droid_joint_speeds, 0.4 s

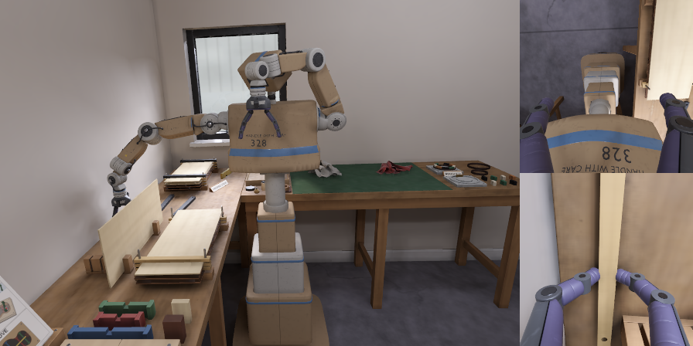R joints 4 88 -67 54 -31 30 -20, 91 -744 15, 0 0 -100, -4 100 0, 15, tips 0 -15 145, 0 17 146. L joints 164 -19 -128 78 -9 77 -44, 279 -52 465, 0 0 -100, 0 -100 0, 126, tips 0 75 146, 0 -74 147. Torso joints 618. Base. Camera 1528 16 688, -96 -6 -29, -5 100 -5

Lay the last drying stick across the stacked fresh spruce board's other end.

[-0.03, 0.03, -0.01, 0.05, 0.04, 0.00, 0.06, 1.00, 0.000, 0.000, 0.000, 0.000, 0.000, 0.000, 0.00, 0.00, 0.00, 0.00, 0.00, 0.00, 0.00, 0.00, 0.000, 0.000, 0.000, 0.000, 0.000, 0.000, 0.000, 0.000, 0.000, 0.000]
